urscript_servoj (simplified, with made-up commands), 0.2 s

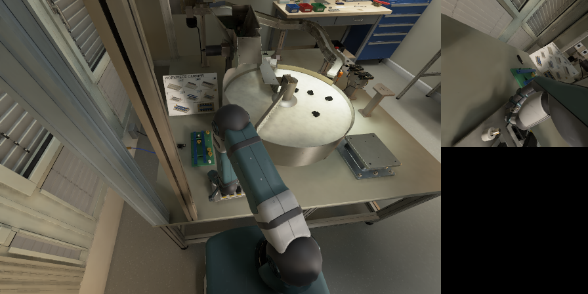R joints -20 61 126 -50 -7, 468 162 32, 12 -4 -99, 89 44 9, 7, tips 14 35 124, 24 56 126, 6 56 125. Torso joints 723. Base. Camera 15 167 919, 62 -5 -79, -8 -100 0
servoj([-0.3538, 1.0731, 2.1970, -0.8673, -0.1292])
rq_move(238)
set_thumb([0.014, 0.035, 0.124])
set_index([0.024, 0.056, 0.126])
set_middle([0.006, 0.056, 0.125])
set_torso([0.723])
set_base([0.000, 0.000, 0.0000])

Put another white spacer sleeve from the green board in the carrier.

servoj([-0.3529, 1.0198, 2.2308, -0.8482, -0.1301])
rq_move(212)
set_thumb([0.014, 0.029, 0.124])
set_index([0.024, 0.063, 0.126])
set_middle([0.006, 0.062, 0.125])
set_base([0.000, 0.000, 0.0005])
